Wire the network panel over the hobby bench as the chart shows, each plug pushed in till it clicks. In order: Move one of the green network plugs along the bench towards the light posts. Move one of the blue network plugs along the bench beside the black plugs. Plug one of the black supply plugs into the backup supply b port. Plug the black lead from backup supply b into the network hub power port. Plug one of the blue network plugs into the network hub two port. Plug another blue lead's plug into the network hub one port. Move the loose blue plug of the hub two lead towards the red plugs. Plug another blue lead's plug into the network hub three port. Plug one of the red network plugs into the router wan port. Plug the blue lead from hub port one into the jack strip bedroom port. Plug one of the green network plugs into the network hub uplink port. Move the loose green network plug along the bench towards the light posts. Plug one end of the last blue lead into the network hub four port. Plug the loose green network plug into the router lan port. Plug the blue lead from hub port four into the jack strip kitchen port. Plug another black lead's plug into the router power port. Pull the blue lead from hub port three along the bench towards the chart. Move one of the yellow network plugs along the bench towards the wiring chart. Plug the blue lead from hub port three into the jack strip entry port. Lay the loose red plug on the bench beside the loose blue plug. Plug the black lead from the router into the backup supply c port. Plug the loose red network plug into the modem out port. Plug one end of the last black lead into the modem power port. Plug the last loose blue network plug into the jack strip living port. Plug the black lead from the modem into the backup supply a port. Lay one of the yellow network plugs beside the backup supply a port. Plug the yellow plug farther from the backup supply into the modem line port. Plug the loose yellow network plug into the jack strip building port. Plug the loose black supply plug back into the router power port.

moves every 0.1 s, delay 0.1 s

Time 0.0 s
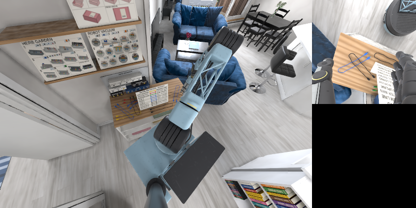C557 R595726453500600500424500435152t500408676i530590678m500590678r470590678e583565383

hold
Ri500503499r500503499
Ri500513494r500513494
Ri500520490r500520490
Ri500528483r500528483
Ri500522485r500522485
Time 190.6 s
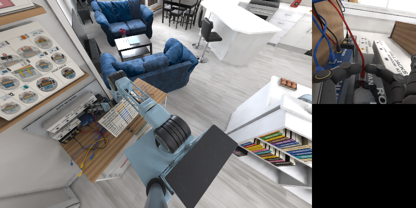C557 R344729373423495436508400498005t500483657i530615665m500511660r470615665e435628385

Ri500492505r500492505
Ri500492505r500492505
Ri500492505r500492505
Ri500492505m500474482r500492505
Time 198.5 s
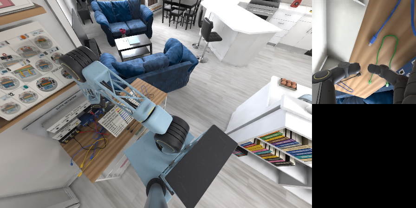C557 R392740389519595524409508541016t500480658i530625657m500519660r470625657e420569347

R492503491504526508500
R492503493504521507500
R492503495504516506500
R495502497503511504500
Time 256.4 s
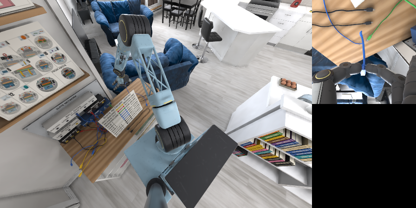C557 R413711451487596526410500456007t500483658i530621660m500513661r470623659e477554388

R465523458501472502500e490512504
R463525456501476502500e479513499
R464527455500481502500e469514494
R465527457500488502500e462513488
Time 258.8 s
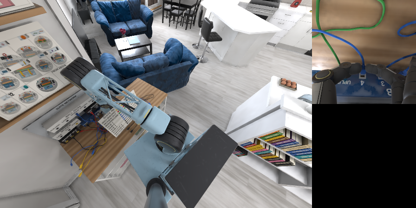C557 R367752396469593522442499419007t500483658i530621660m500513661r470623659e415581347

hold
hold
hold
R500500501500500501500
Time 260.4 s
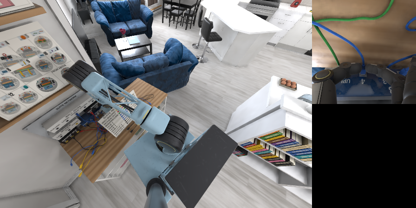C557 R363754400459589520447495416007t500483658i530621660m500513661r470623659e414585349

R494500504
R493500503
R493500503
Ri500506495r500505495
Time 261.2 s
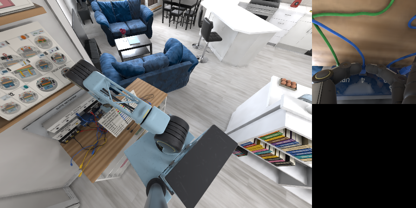C557 R362754401458589520447495415007t500483658i530624658m500513660r470624657e414585350

hold
R495501502
R494501504
R492501505
R491501506
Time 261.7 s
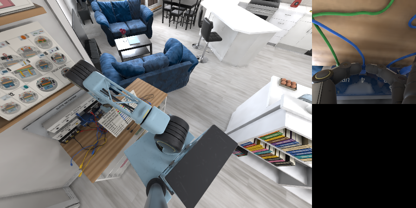C557 R362754401459589521447495415008t500483657i530624657m500514660r470624657e414586350

R490500506
R489500507
hold
hold
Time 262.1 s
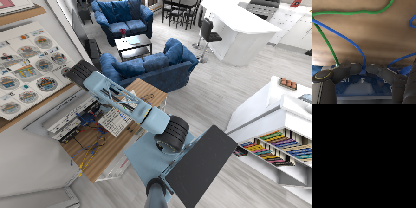C557 R361754402459589520448495415008t500483657i530625656m500515660r470624657e414586351

Ri500503497
hold
R490500506t500498501i500500499m500502500r500502498
R495500503t500494501m500506500
R500500500t500492501m500508500
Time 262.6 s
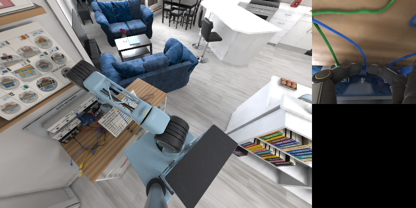C557 R361754402458589521448495415009t500483657i530626656m500515660r470624657e414586351

R504502498499501500500t500492501i500499500m500507500r500502498
Ri500501498m500502500
R503502501t500493502i500503496m500499500
R503502501i500504496r500502498
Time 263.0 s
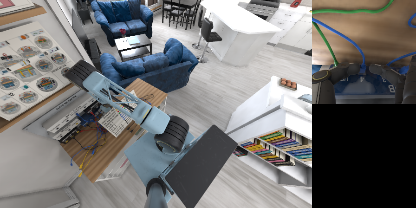C557 R361754401458588520448495414020t500479656i530621661m500522660r470624658e414585350

R503503500498501498500i500504495
R503503500496500496500t500494503i500505494
R503503500495499495500t500494503i500505493
R503501500496499495500t500495503i500506492
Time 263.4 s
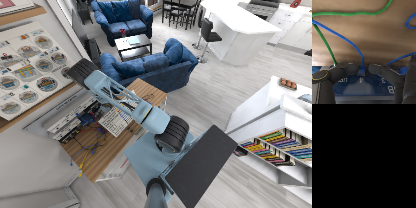C557 R362754400462591518448495414021t500477657i530620661m500521660r470623658e419584357

R502500502i500506494
Ri500504497
Rt500497502
Ri500504496
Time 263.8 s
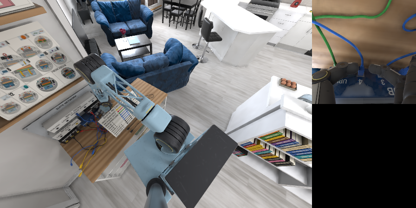C557 R362754400465592515449495414022t500476658i530622659m500521660r470623658e422584361

R501501503499499500500i500502498
R501502504t500497501i500501499
R500502506498499500500
Rt500497501
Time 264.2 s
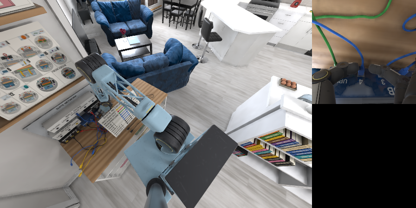C557 R362754400465592515449495414021t500477658i530625657m500521660r470623658e423584363

R500502506
hold
hold
R500502502t500499501m500499500r500501499
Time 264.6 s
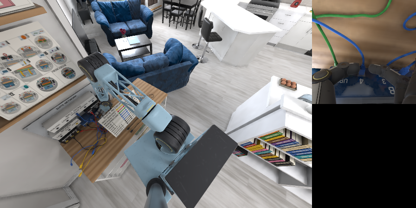C557 R362754401465593515449494414019t500478657i530625657m500521660r470623658e424584364

R500502501500499500500t500504501m500495501
R500502501t500499500m500495500
Rm500495500r500502498
R500501501499500501500m500495500
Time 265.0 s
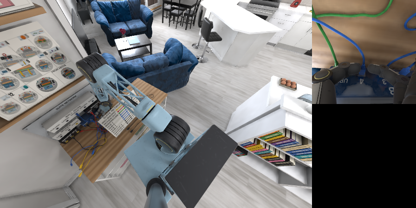C557 R362754400465593515449495414013t500480657i530625657m500517660r470622659e424584363

R500501500t500498501m500495500
Rm500495500
R500500500m500495500
Rt500503499i500499501m500495497
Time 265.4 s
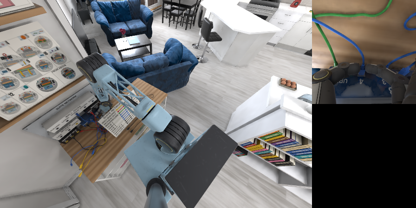C557 R362754400465592515449494414010t500479657i530625657m500512661r470622660e423584363

R500501501t500510496i500494505m500485491r500499500
Rt500516492i500493506m500477484r500496504
Rt500516492i500493506m500477484r500493506
Rt500518491i500492506m500474482r500493505
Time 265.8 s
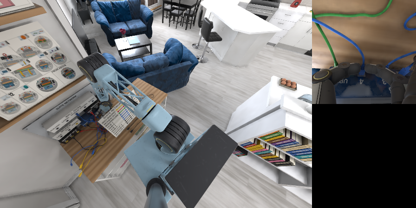C557 R362754400465592515449494414008t500481657i530620661m500512660r470617663e424584363

R500501500i500492506r500493505
Ri500492506m500473481r500493504
Ri500492505r500493504
Ri500508494r500509493
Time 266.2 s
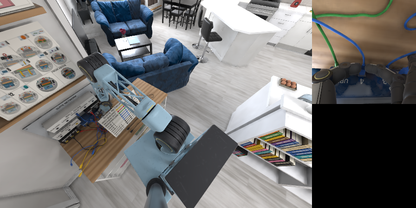C557 R362754400465592515449494414007t500481658i530611668m500512661r470609669e424584364

Ri500512491r500514489
Ri500514489r500514489
Ri500510491r500513489
Rr500507494
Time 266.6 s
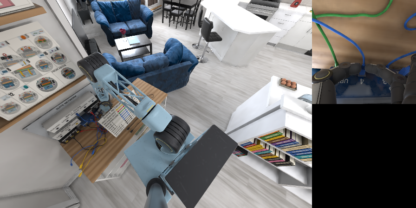C557 R362754400465592515449494414007t500481658i530621660m500512661r470622659e424584364

Rr500503497
Rr500499501
hold
hold
hold
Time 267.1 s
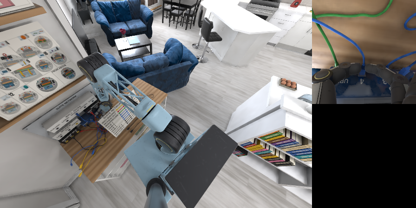C557 R362754400465592515449494414007t500481658i530626655m500512661r470626655e424584363

R498500500
R497500501500499499500
R496500502
R494500503
R493500504
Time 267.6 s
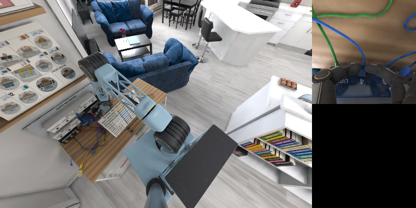C557 R362754401466593514449494414007t500481658i530626655m500512661r470626655e424584365

R491500505
R490500506
R489500507
hold
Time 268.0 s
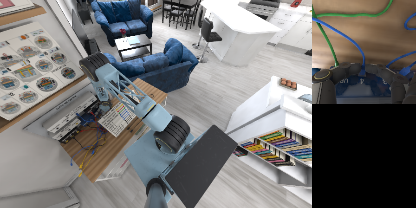C557 R361754401466593514449494414008t500482657i530626655m500513661r470626655e425585366

hold
R488501507
hold
R488500507
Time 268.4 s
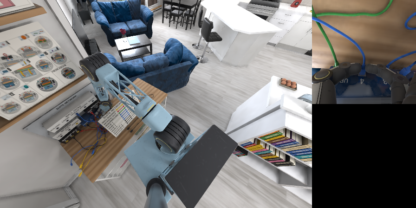C557 R361754401466593515449494414008t500482657i530626655m500513661r470626655e424585366

hold
hold
R487500508
R485500509499499501500
hold
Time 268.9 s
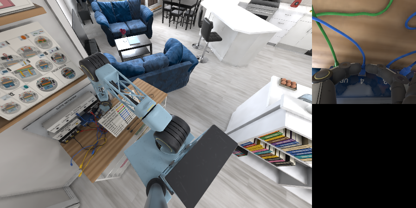C557 R360754402466593515449495414008t500482657i530626655m500513661r470626655e425585367

hold
hold
hold
hold
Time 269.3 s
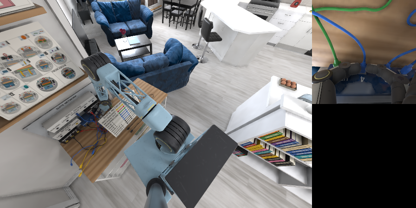C557 R359754402465593514449494414008t500481657i530627655m500513661r470627655e426585368

R490502506r500500499
R489502507r500502498
R488502508r500501498
R486502509r500501499
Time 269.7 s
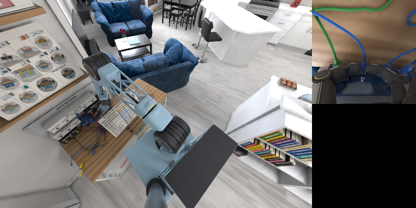C557 R359754402465593514449494414009t500481657i530627655m500513661r470627655e426586369

R485502509r500499501
R485502509
R485502509r500496504
Rr500495505
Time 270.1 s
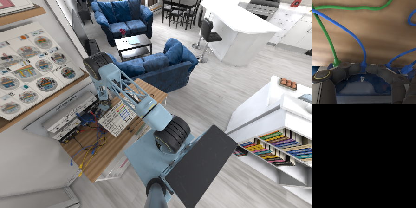C557 R358754403465593514450494413009t500482657i530627654m500514661r470628654e427586370

hold
Rr500495505
R487502507r500494506
R493501504r500493506
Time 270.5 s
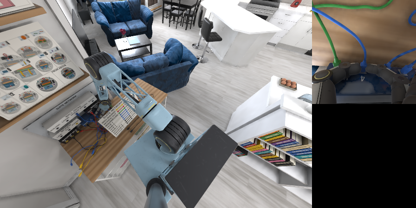C557 R358754403464592514451494413009t500481657i530627654m500513661r470627655e427586370

R499501500500501500500
R500501500
R501501500r500501499
R501501500499501499500r500503497
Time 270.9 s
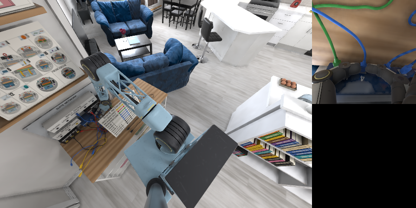C557 R359754402464592514451494413008t500481658i530627655m500513661r470625656e426585367

R502501500r500503497
R501501499r500503497
hold
Rr500501499
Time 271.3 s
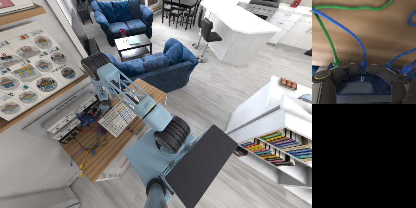C557 R359754402464592514451494413008t500481658i530627655m500513661r470628654e426585367

hold
hold
R502501498
hold
R503501498
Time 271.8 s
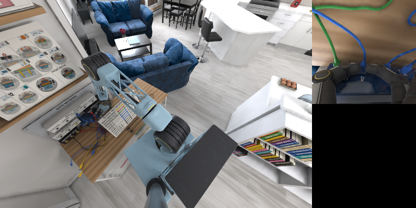C557 R360754402465592514450494413008t500481658i530627655m500513661r470628654e427585367

R503501499
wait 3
R503501498t500500499i500498503m500504499r500497503
Rt500498500i500497503m500507499
Ri500497503m500508498r500496504
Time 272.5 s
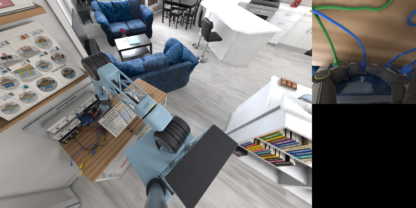C557 R360754402465592514450494413012t500481658i530626656m500516661r470627655e427585367

Rt500497500
Ri500501499m500501500r500499501
R502501500m500499501
R503498499m500498501
